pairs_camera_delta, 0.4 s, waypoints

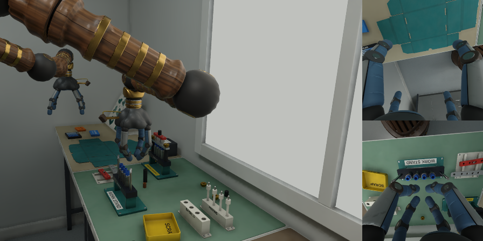R -178 128 1055, -4 98 20, 36 -17 92, 28, tips 0 -24 179, 24 0 178, 0 24 178, -24 0 179. L -621 -62 1549, -4 98 20, 88 13 -46, 195, tips 0 110 179, 110 0 179, 0 -110 179, -110 0 179. Camera 520, 4 -98 -20

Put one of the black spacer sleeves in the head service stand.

R: position x=+21 y=+17 z=+121 rotation rx=-0.3 ry=+8.4 rz=+1.3 grip=+3 thumb thumb_x=+0 thumb_y=-1 thumb_z=+0 index index_x=+1 index_y=+0 index_z=+0 middle middle_x=+0 middle_y=+1 middle_z=+0 ring ring_x=+0 ring_y=+0 ring_z=+0 | L: position x=+0 y=+0 z=+1 rotation rx=+0.0 ry=+0.0 rz=-0.1
